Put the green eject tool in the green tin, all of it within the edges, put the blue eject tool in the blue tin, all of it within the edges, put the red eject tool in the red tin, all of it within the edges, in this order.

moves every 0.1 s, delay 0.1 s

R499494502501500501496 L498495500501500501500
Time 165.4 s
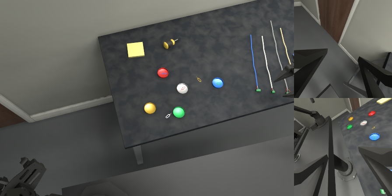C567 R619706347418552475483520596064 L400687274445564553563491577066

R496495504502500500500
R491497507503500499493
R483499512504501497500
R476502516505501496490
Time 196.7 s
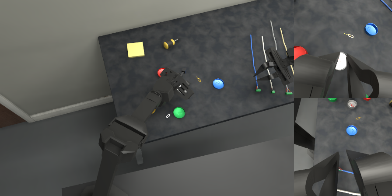C567 R612724368443582494461479590016 L540739369544580540566501425014

hold
hold
hold
R500489502
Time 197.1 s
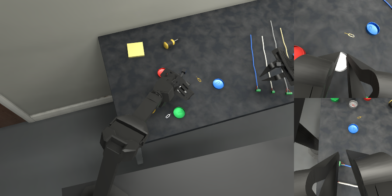C567 R615723367442582494460479589016 L540739370544580540566501425014

hold
L505488505
L502492504502501499500
L498498504501500499500
L497502506
L496505509501499500500
L496506510501499500500
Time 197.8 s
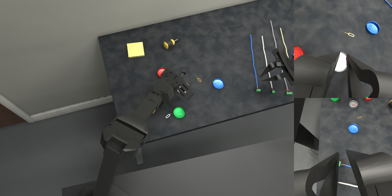C567 R615723367442582494460479589016 L540742370544581539565501424014

L499504509501499500500
L501499509
L502495508
hold
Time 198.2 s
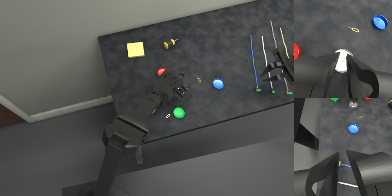C567 R615723367442582494460479589016 L539746370543582538566500425014

hold
hold
L504495504502500499500
L505500501501500499500
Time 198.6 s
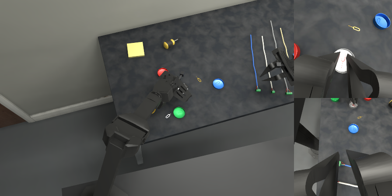C567 R615723367442582494460479589016 L539747370543582538566500425014

L506502500
L505501499501501499500
L503505495499502501500
L499511491497502502500
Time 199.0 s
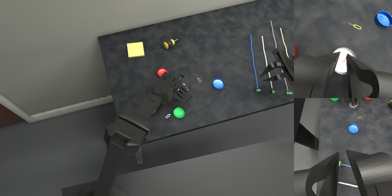C567 R615723367442582494460479589016 L539749370543582537566500425014

L498513490
hold
L499513490497501502493
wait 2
L499513490496502502497
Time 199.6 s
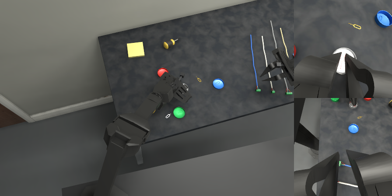C567 R615723367442582494460479589016 L539749370543582538566500425008

hold
hold
L498519488492502506500
L497527486488501510500
L494536482484502515500
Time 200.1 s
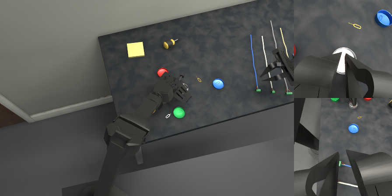C567 R615723366442582494460479589016 L539749370541584535566499425008

L491543478482502517500
L490545478484503515500
hold
L489545478
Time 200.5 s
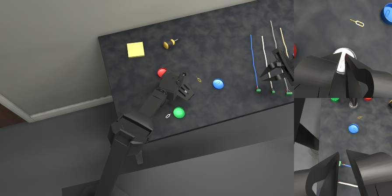C567 R615723366442582494460479589016 L540749370533590529566500425008

L490541479490501507500
L495522487496501503500
L500501496502500499500
L502483501503500498500
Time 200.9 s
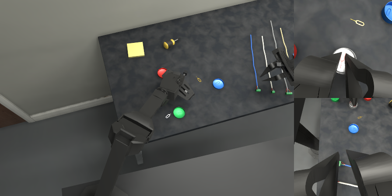C567 R615723366442582494460479589016 L540749370533590530566500425008

L503468506
L498459511502501499500
L492453519503500498500
L481457528
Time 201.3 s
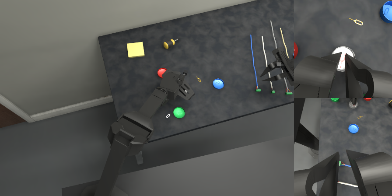C567 R615723366442582494460479589016 L539746370533591527565499424008

L471465535
L463471541
L461475545505498496500
L463483543
